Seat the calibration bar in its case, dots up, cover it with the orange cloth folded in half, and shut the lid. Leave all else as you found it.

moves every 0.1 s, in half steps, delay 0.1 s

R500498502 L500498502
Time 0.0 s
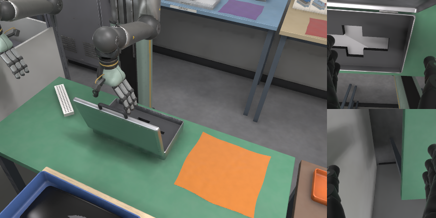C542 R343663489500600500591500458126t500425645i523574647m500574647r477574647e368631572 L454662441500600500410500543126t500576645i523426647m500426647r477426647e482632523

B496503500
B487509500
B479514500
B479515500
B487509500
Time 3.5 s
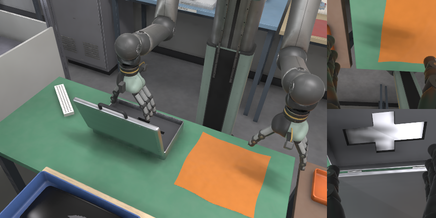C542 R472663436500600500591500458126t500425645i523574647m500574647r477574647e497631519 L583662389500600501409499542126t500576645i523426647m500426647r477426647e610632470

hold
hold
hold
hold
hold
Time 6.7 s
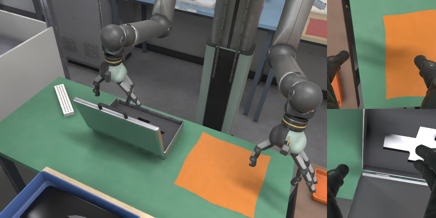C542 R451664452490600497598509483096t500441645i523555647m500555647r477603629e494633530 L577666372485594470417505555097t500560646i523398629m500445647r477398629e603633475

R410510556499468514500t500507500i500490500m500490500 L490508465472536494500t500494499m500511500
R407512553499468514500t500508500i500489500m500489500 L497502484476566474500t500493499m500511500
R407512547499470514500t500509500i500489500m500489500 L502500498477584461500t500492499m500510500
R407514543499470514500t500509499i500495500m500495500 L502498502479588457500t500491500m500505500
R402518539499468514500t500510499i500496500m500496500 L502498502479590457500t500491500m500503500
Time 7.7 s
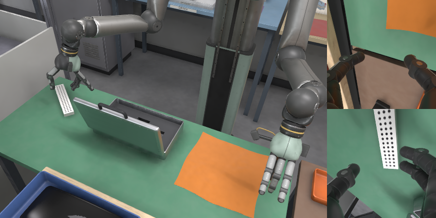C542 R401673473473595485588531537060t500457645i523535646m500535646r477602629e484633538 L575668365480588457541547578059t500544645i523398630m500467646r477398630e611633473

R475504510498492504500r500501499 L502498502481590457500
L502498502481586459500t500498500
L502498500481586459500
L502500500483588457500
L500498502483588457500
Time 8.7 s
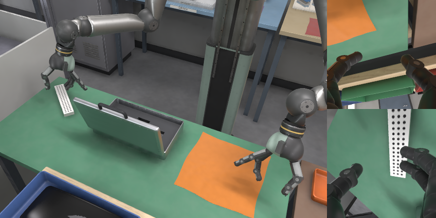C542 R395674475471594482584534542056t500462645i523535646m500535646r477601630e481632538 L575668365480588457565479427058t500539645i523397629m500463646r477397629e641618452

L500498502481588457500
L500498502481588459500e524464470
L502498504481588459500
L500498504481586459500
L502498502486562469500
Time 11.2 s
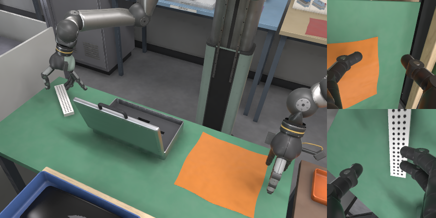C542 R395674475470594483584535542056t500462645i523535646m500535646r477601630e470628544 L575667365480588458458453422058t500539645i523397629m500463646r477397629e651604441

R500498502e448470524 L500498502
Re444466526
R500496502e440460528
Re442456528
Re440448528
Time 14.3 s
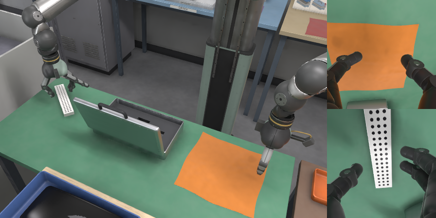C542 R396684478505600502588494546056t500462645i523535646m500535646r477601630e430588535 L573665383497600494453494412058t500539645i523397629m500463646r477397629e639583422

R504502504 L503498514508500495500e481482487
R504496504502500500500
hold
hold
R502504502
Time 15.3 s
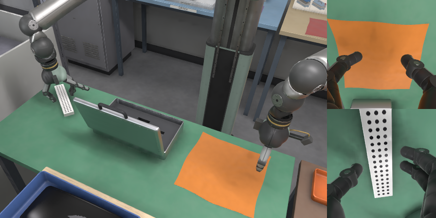C542 R395690478509599505588490546056t500462645i523535646m500535646r477601630e433589525 L573665385500600499453500412058t500539645i523397629m500463646r477397629e636578419

R504520504500500500500
R504512504
hold
L502498502
Rt500503500i500497500m500497500
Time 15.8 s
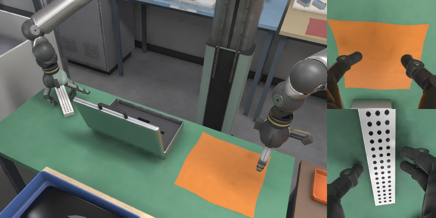C542 R395694478509600505588490546055t500463645i523535646m500535646r477601630e435590521 L573665385500600499453499412058t500539645i523397629m500463646r477397629e636578419

Rt500507500i500493500m500493500
Rt500510500i500490500m500490500
Rt500512500i500489500m500489500
R508502505t500508499i500495499m500495499r500500499
Rt500518495i500488496m500488496r500498502
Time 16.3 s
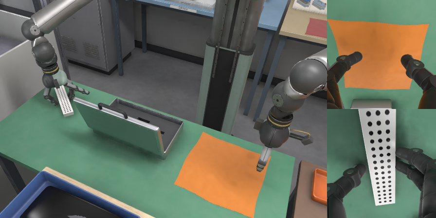C542 R395694477508600504588491546043t500468645i523528647m500528647r477601630e435590521 L573665385500600499453500412058t500539645i523397629m500463646r477397629e636578419

Rt500527489i500481493m500481493r500495504
Rt500529488i500479493m500479493r500494505
Rt500532487i500476492m500476492r500493505
Rr500493505
hold
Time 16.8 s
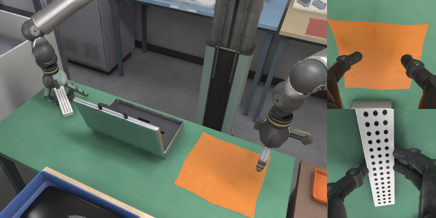C542 R395694477509600505588490546034t500473643i523524645m500524645r477593637e435590521 L573665385500600499453500412058t500539645i523397629m500463646r477397629e636578419

Rr500495503
hold
R506496504r500496502
R506490504r500496502
R506472504500498500500t500530487m500475491r500496502
R504448504498494500500i500476491r500496502
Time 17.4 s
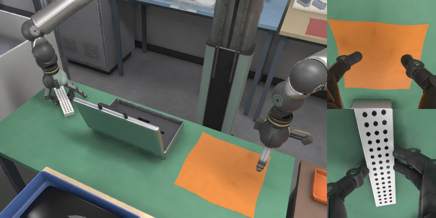C542 R395694478509599505588490546033t500474643i523524646m500525646r477585642e435590521 L573665385500600499453500412058t500539645i523397629m500463646r477397629e636578419

R510434501498490500500r500496502
R522426494500486500500
R545434481500484500500t500530488r500497501e483474519
R570454467500482500500e486474507
R589474460500482500500e492478495
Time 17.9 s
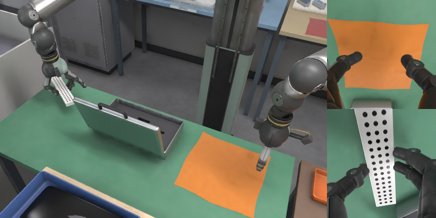C542 R400679476508600505583491555033t500474643i523524646m500525646r477580644e430585531 L573665385500600499453500412058t500539645i523397629m500463646r477397629e636578419

R599482455500480500500e495480480
R601486455500480500500e498478468
R601488455500482500500e503480458
R601490453500482500500e508482445
R603492453500480500500e512480437
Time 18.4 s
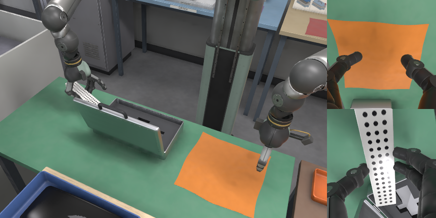C542 R425675464507600506572491569033t500474644i523524646m500525646r477579645e428579528 L573665385500600499453500412058t500539645i523397629m500463646r477397629e636578419

R601494453500480498500e515476433
R601496453500480498500e521474424
R601498455500482500500e529480422
R599500455500482500500e536484419
R595502457500482500500e543494423
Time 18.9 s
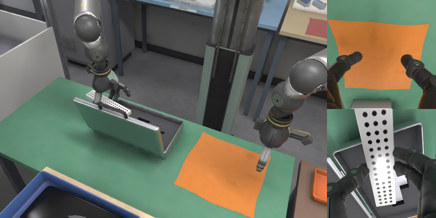C542 R452675451506600508558490581033t500474644i523524646m500525646r477579645e432573511 L573665385500600499453500412058t500539645i523397629m500463646r477397629e636578419

R589504460500482500500e547508431
R578508467500484500500e546514443
R568512469500486500500e547514449
R549514479500490500500e538512463
R531514490e526512476
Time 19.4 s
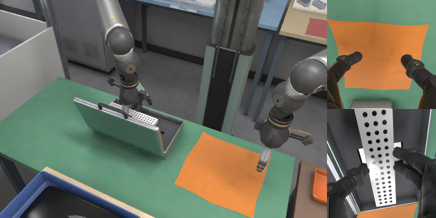C542 R474677440504599509545490589033t500474644i523524646m500525646r477579645e444574494 L574665385500600500453500412058t500539645i523397629m500463646r477397629e636578419

R514510499498498500500e513508489
R504504502
hold
hold
hold
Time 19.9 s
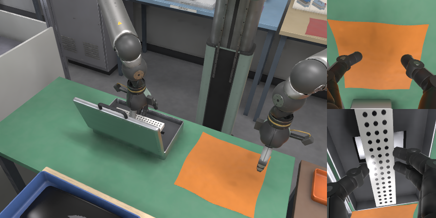C542 R479680438504600508543491590033t500474644i523524646m500525646r477579645e447576492 L574665385500600499453500412058t500539645i523397629m500463646r477397629e636578419

R498504498
R496512496502502502500
R498522496
R500528496
R498526500
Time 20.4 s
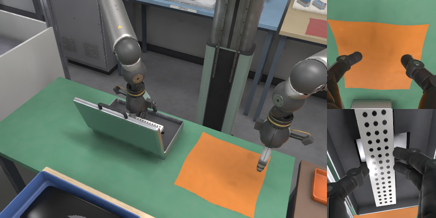C542 R478683437504599509544490589033t500474644i523524646m500525646r477579645e449578490 L574665385500600499453500412058t500539645i523397629m500463646r477397629e636578419

R500518504
R503512508
R505504512
R505500516
R505498516
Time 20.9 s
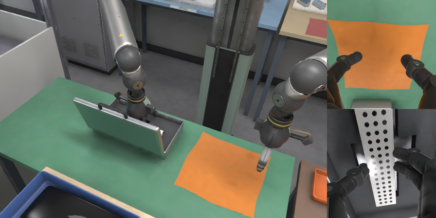C542 R478689438504599509544490589033t500474644i523524646m500525646r477579645e450581490 L574665385500600499453500412058t500539645i523397629m500463646r477397629e636578419

R503498510
R502500506
R500506504
R500508504
R500510504
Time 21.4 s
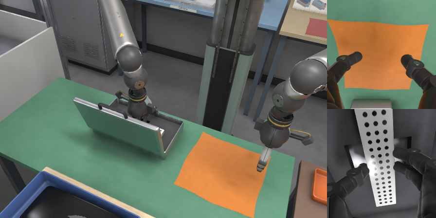C542 R479690439504599509544490589033t500474644i523524646m500525646r477577645e450581491 L574665385500600500453500412058t500539645i523397629m500463646r477397629e636578419

R500510502
R500510502
R502508504
R500508504
hold
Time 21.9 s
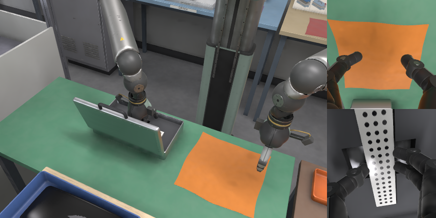C542 R479693439504599510544489589033t500474644i523524646m500525646r477577645e451583491 L574665385500600499453500412058t500539645i523397629m500463646r477397629e636578419

hold
hold
Rt500515495i500487496m500486496r500500501
Rt500499500i500499500m500499500r500500501
Ri500501500m500501500r500500499
R502504506r500501499
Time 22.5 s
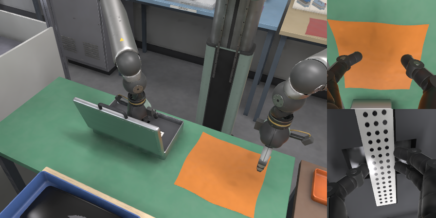C542 R479693439505599510544488589036t500473644i523526646m500527646r477577646e452583490 L574665385500600499453500412058t500539645i523397629m500463646r477397629e636578419

Rt500499500
Ri500501500m500501500r500500501
R500500506t500495500i500505500m500505500r500502500 L500498502
R500494506t500493501i500507500m500506500r500511495
R500482506t500493501i500505500r500522486
R500468506496500502500t500497501m500502500r500525484
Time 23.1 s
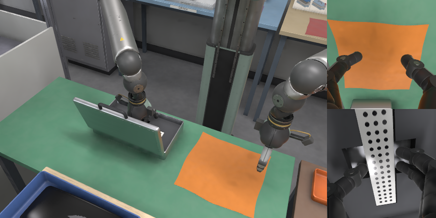C542 R479693439504599510543489589045t500469644i523530646m500531646r477577646e451583490 L574665385500600500453500412058t500539645i523397629m500463646r477397629e636578419

R499450510494498502500r500527481
R499438516494496502500r500525483
R497428520492496503500r500524481
R493426511490496505500r500507494
R493444509492496505500r500500499e479464510
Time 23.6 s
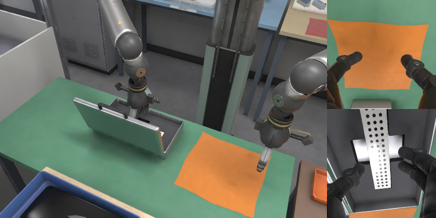C542 R478679441502600504542496590050t500466645i523533646m500533646r477603629e443576495 L574665385500600499453500412058t500539645i523397629m500463646r477397629e636578419

R496464504r500497503e486468503
R496482502498500500500
hold
hold
hold
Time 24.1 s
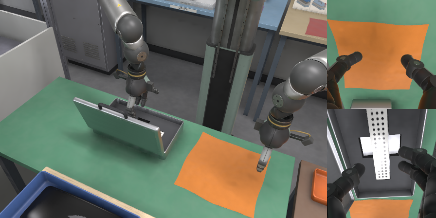C542 R477671441500600500541500591050t500466645i523533646m500533646r477603629e439570498 L573665385500600500453500412058t500539645i523397629m500463646r477397629e636578419

Rt500499500
Rt500494502i500511502m500506502
Rt500480504i500530502m500519504
Rt500467502i500549495m500532502
Rt500468499i500550487m500533498
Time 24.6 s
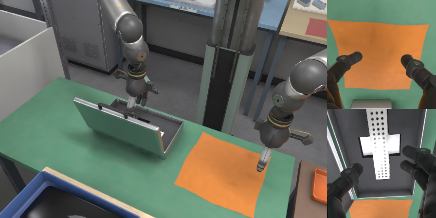C542 R477671442500600500541500591063t500460647i523544649m500540649r477603629e439570498 L574665385500600499453500412058t500539645i523397629m500463646r477397629e636578419

Rt500474496i500540482m500523496
Ri500519489
Ri500512491
Rt500497499
R502500502t500500499m500498500
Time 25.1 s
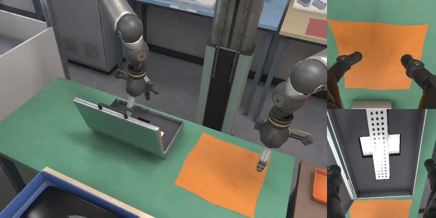C542 R477671442500600500541500591126t500426646i523599633m500573647r477603629e439570498 L574665385500600499453500412058t500539645i523397629m500463646r477397629e636578419

R514500495t500505500m500495500 L500500502
R527500486t500508500m500491500 L500502504e494492496
R550500470t500510500m500490500 L500506504e492490495
R569502457500502500500t500510500m500490500 L500510504e492492495
R583502450t500509500m500490500e569494429 L500514504e492496497
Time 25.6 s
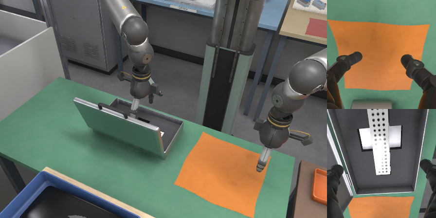C542 R483671438500600500541500591114t500433646i523603629m500564647r477603629e443571493 L573666385500600499453499412058t500539645i523397629m500463646r477397629e636577418

R585502450500502500500t500507500m500489500e575490431 L500512504e494498496
R586500446500502500500t500506499m500489500e584500436 L500510504500498500500e492498497
R583502450500504500500t500506499m500489500e584510446 L500510506e492496497
R585502450t500507499m500489500e591508450 L498510506e492496497
R583504452t500508500m500489500 L498512506e492496497
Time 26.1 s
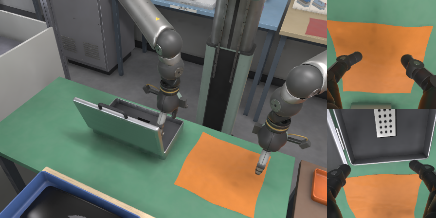C542 R506672423500600501543499590087t500444645i523603629m500548647r477603629e464571476 L573670385500600500454500411058t500539645i523397629m500463646r477397629e635575418

R579502452498502500500t500509500m500495500 L498512504e492496497
R573502457t500509500m500495500 L500510504e490498497
R556500468500502500500t500509500 L498506504502498502500
R537500481t500509500m500498500 L498502504
R516500495t500501500i500499500m500493499 L498500504500500500500
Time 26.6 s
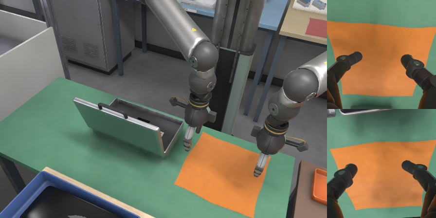C542 R526673410500600501545499589066t500455645i523603629m500538647r477603629e488572466 L573673386500600500454500411058t500539645i523397629m500463646r477397629e634575417

R502498502t500512499i500497502m500477495r500497502 L498498504
Rt500502500i500500499m500501500r500499500
Rt500502500i500502499r500501499
Rt500499500
hold
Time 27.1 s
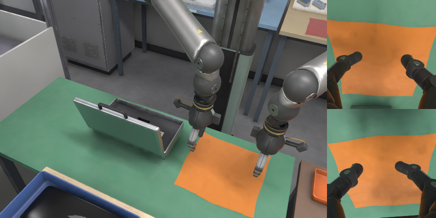C542 R528673409500600501545499589048t500462645i523601630m500528646r477600631e491572466 L573673386500600500454500411058t500539645i523397629m500463646r477397629e634575417

R500504504 L500504504
R502516504 L500516504
R504538504 L500536504
R506560506 L500556504500498500500
R506570506 L500566506
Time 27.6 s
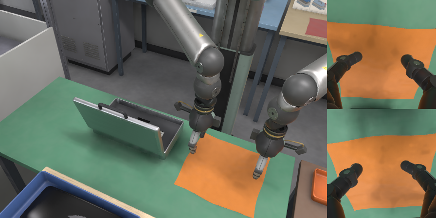C542 R529676409500600501545499589057t500462645i523603629m500537647r477603629e494575466 L574676386500600500454500411058t500539645i523397629m500463646r477397629e634577418

R506568506498498500500 L502564506
R504552506 L502550504
R500536506 L500534504
R498520504 L498520504
R498510504 L498512504
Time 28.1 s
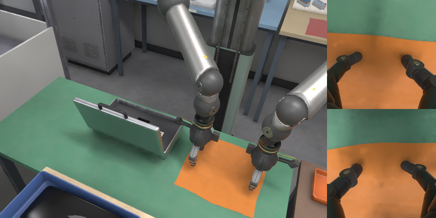C542 R530694409500600500544500590057t500462645i523603629m500537647r477603629e504584468 L574693386500600501455501411058t500539645i523397629m500463646r477397629e629584420

R500506504
L500504502
Lm500500501
Lt500499500
Rt500499500
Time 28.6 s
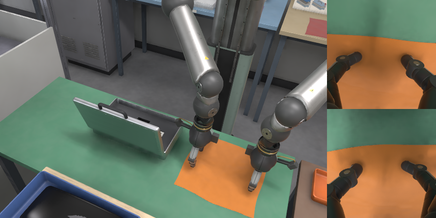C542 R530695409500600500544500590058t500462645i523603629m500537646r477603629e507585468 L574694387500600500455500411058t500539645i523397629m500463646r477397629e629585420

Rt500503500m500497501 Lt500497500m500503501
R500504506t500505500m500495500 L498504504t500495500m500505500
hold
Lt500495500
Rt500501500m500499500 Lm500500501
Rt500504500i500499501m500494500r500498502 Lt500495500
Rt500508499i500496504m500489499r500494505 Lt500495500
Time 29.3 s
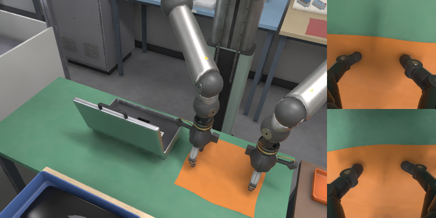C542 R530695409500600500544500590057t500463645i523603629m500537646r477603629e506585468 L574694386500600500455500411056t500536645i523397629m500462646r477397629e629585420

Rt500509499i500493506m500486499 Lt500495500
Ri500493506r500494505 Lt500495500
Rt500509498i500494505m500488498r500494505 L498504506t500495500
R498502506t500510498i500493505m500490498r500494505 Lt500494500
Rt500511499i500494504m500492499r500493505
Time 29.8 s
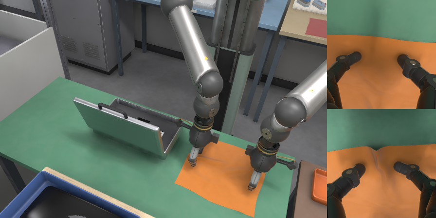C542 R530695409500600499544501590039t500467644i523595636m500524645r477595636e506585468 L574694386500600500455500411054t500533645i523397629m500462647r477397629e628585420

Rt500511499m500495499 Lt500494500m500501500
Rt500510499i500495503m500496500 Lt500497499i500501501m500504499r500501501
Rt500510499i500495503m500496500r500498501 Lt500494498i500504503m500510498r500504503
R501502510i500495503m500496500r500497502 Lt500491498i500506505m500515498r500506505
Rt500509499i500496502m500496499r500497502 Lt500490498i500506505r500506505
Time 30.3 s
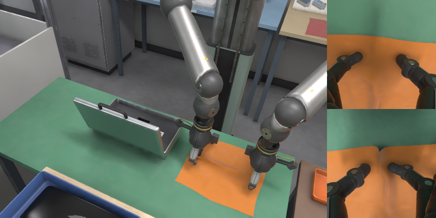C542 R530695409500600499544501590023t500475644i523586641m500516644r477588640e506585468 L573694386499600500455500411046t500530645i523400631m500467646r477400631e629585420

Rt500508499i500497502m500496499r500497502 Lt500490498i500506505m500509499r500506505
Rt500508498i500497501m500496499r500499500 Lt500490498i500506505m500507499r500506505
Rt500508499 Lt500490498i500507505m500506499r500507505
Rm500497500 Lt500491499i500507504m500505499r500507504
Rt500507499i500497501r500497501 Lt500493499i500506504m500505499r500506504
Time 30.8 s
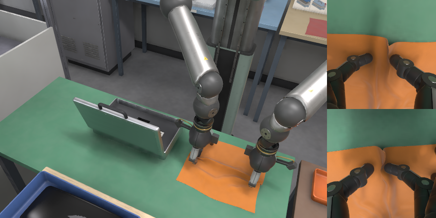C542 R530695409500600499544501590013t500480643i523581644m500511643r477585642e506585468 L573694386499600500455500411022t500520643i523409638m500480644r477409638e629585420

Rt500507499i500496502m500497500r500495502 Lt500493500i500507504m500505500r500507504
Rt500507499r500495502 Li500507504m500504500r500507504
Rt500507499i500498501m500497500r500495502 Lt500494500i500504502m500504500r500504502
Rt500507499 Lt500494499i500503502m500504499r500503502
Rt500507498m500497499 Lt500493499i500503501m500504499r500503501
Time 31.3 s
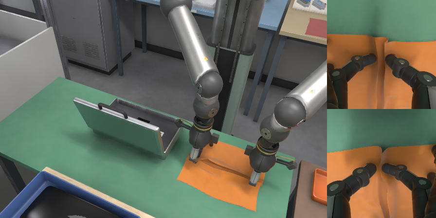C542 R530695409500600499544501590006t500484644i523578645m500508643r477579644e506585468 L573694386499600500455500411011t500514643i523418643m500486644r477418643e629585420

Rt500507498m500497499 Li500502501m500504499r500502501
Rt500507498m500497499 Lt500495499
Lt500495499i500502501m500503500r500502501
Rt500505499 Lm500503500r500502500
Lt500496499i500501500m500503500
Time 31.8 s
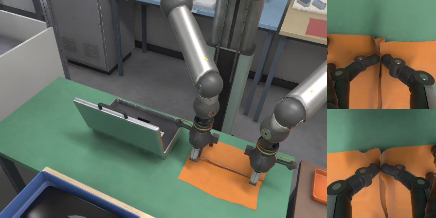C542 R530695409500600500544500590000t500488643i523577645m500506643r477578645e506585468 L573694386499600500455500411001t500509642i523420644m500490643r477420644e629585420

Rm500497499 Lt500496499i500501500m500503499r500501500
Lt500495499i500501500m500503499
Rt500505499 Lm500504499
hold
Rt500508497i500501499m500492497 Lt500492497i500499500m500509497
R501500510t500509497m500490496 L502500506t500490496m500511495
R499496508m500489496 L502496506m500512495
R499492508t500510496 L502492504i500501500
R498484506m500489495 L500484502t500490496
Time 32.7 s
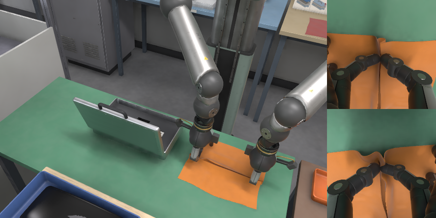C542 R530695409500600500544500590000t500489643i523578645m500506643r477578645e506585468 L574694387500600500455500411000t500507643i523421645m500491644r477422645e629585420

R498474506t500511496i500500501m500488495 L498474502
R498466506 L498466502m500513495
R498462504 L500462504
R500468504i500499500m500487494 L500468502t500490496m500514494
R498482506t500511495 L500484502
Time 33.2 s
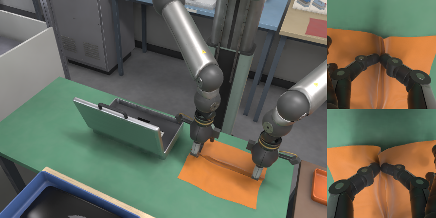C542 R530688409500600500544500590000t500490644i523579645m500506644r477578645e500581467 L574688387500600500455500411000t500506643i523422645m500490645r477422645e632582419

Lt500491496m500512494
Lm500513494
Lt500501502i500475484m500498503r500475484
Lt500502502m500500503
Lt500501501m500502501
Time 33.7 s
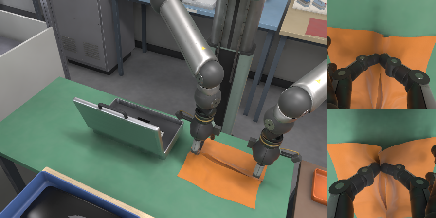C542 R530686410500600500544500590000t500490644i523578645m500506644r477578645e498580467 L574686387500600500455500411000t500504644i523417643m500491645r477417642e632581419

R498498506 L496496504m500506500
Lt500497499m500506498r500498499
Lt500495498i500505504m500507497r500505504
Lt500496498i500506505m500506497r500506505
Lr500503503
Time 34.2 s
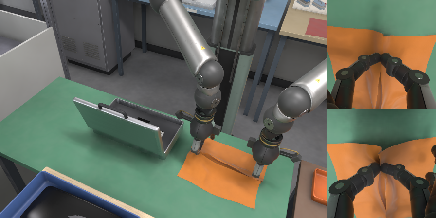C542 R530686410500600500544500590000t500490644i523578645m500506644r477578645e498580467 L573686387500600500455500411000t500506645i523398630m500492647r477397629e632581419

Lt500502499i500501501m500500498r500496497
Lt500513501i500497498m500490500r500496497
Lt500521500i500495495m500482500r500496497
Lt500520500m500483501r500496496
Li500498498
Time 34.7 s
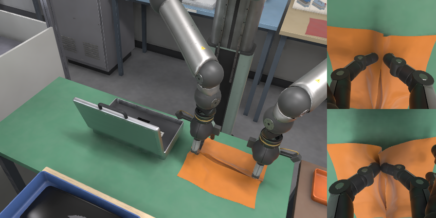C542 R530686410500600500544500590000t500490644i523578645m500506644r477578645e498580467 L573686387500600500455500411013t500515645i523399631m500484646r477401633e632581419

Li500496496m500495500r500496496
Li500496496r500498498
hold
L500500504
hold
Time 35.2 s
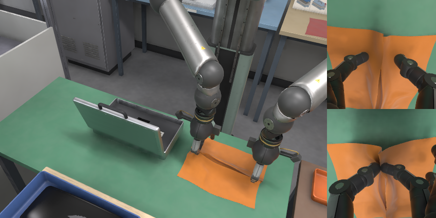C542 R530686410500600500544500590000t500490644i523578645m500506644r477578645e498580467 L573686387500600500455500411037t500528645i523401633m500473647r477402633e632581419

L500500502r500495495
L498502502i500496496
L498502504
hold
L500500504i500496496
